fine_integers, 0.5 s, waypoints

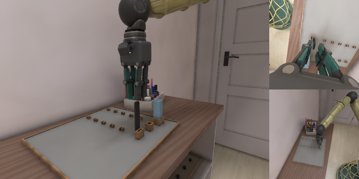R 624 -282 155, 0 0 -100, 97 -25 0, 20. Camera 433 110 256, 44 -87 -21, -90 -44 -3
62444,-28157,15482,24840,19217,-3,2038

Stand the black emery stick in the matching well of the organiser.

62527,-28191,11495,24846,19214,-6,2039
